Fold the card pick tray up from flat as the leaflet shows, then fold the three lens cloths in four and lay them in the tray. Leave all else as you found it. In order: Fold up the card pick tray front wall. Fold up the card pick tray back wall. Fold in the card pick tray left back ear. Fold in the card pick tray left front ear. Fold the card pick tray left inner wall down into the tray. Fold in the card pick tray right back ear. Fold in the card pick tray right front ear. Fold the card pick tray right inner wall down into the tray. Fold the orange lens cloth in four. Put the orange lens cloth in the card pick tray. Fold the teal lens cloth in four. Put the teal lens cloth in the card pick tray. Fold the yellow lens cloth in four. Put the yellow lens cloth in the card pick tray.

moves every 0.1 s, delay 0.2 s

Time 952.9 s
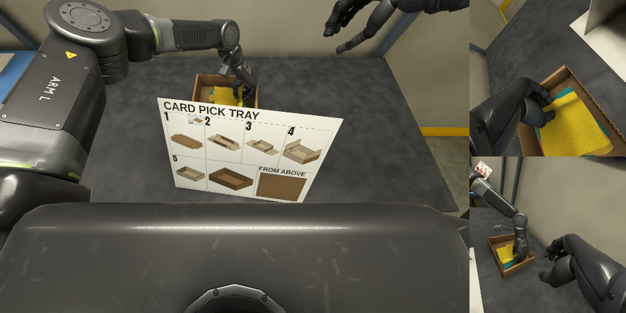C567 R553560346465593508451474583030t515524624i521569625m504569625r487570621l472572609e632537263 L504627367477597501403477505017t515469624i521436625m504437625r487437622l472435610e438548322 E500566

L506483498
L505479499
L502476499500500498500
L498474499500500496500e492486499
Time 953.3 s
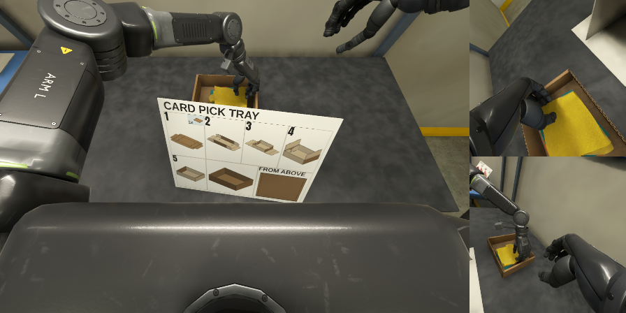C567 R553561346465593508451474583030t515524624i521569625m504569625r487570621l472572609e632537263 L505623367476597501403476505023t515472624i521434625m504434625r488433622l472432610e438545322 E500566

L494473499500500495500
L494481500
hold
L499498499
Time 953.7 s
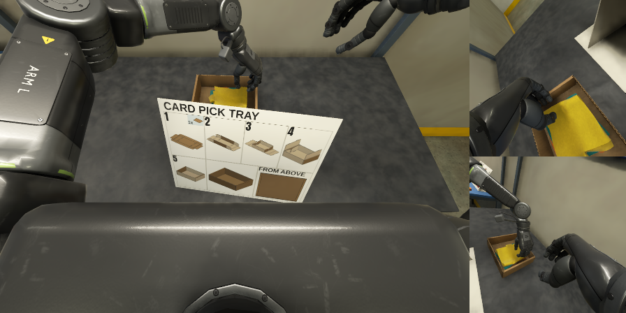C567 R553561346465593509451474583030t515524624i521569625m504569625r487570621l472572609e631537263 L506614367480598502402480505024t515472624i521434625m504434625r488433622l472432610e435540321 E500566

hold
hold
L488498498500500495500t500506500i500494500m500494500r500494500l500494500
L476496497500500489500t500508500i500492500m500492500r500492500l500492500
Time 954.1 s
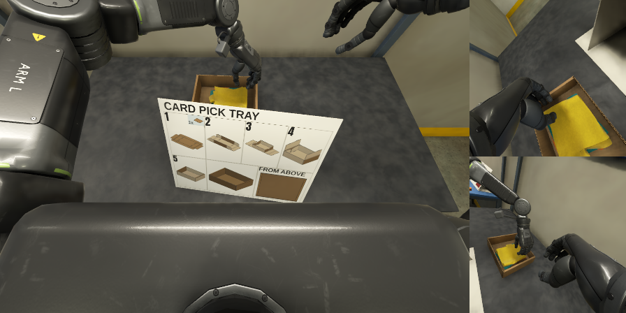C567 R553561346465593508451474583030t515524624i521569625m504569625r487570621l472572609e632538263 L505612367481598501402481505024t515472624i521434625m504434625r488433622l472432610e435540321 E500566

L467496496499500486500
L467496496499500485500t500501500i500499500m500499500r500499500l500499499
L469502495499500485500t500505500i500496500m500496500r500496500l500496500e458518488
L470508494499500485500t500509500i500491500m500491500r500491500l500491500e461522486
